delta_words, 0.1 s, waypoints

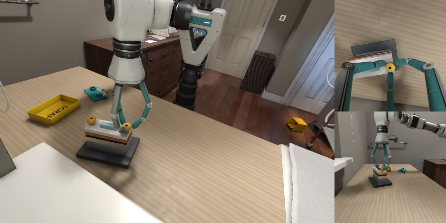R -73 319 383, 0 100 0, 66 0 -75, 26, tips 0 -19 199, 18 9 199, -17 10 199. Base. Camera 1214, 8 55 83, 99 -14 0

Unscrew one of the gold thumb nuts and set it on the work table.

R near 1 cw 24 close 1t500500500i500499500m500500500 B500500500
